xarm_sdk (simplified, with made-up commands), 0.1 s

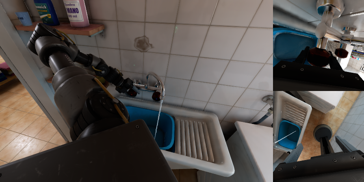R 384 40 1307, 0 0 -100, 0 -100 0, 110. L 296 637 979, 63 -19 -76, 62 -47 63, 61. Camera 82 80 1494, 29 72 -63, 93 -38 0
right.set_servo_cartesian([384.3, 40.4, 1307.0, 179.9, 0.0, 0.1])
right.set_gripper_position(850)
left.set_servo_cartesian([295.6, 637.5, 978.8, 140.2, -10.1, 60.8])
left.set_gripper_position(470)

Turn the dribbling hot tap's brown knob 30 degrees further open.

right.set_servo_cartesian([384.5, 39.8, 1306.9, 180.0, 0.0, 0.1])
left.set_servo_cartesian([296.1, 636.5, 979.3, 139.7, -10.2, 60.9])
left.set_gripper_position(709)
